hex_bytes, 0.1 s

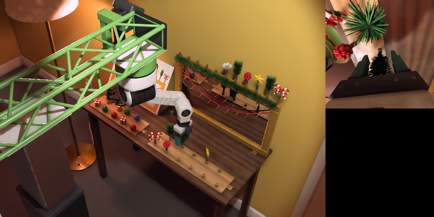R 101 1470 1326, 0 100 0, 66 0 75, 62. Base. Camera 1545, 0 69 73, 100 0 0

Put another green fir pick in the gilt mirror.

800801804800800800B0A800800800
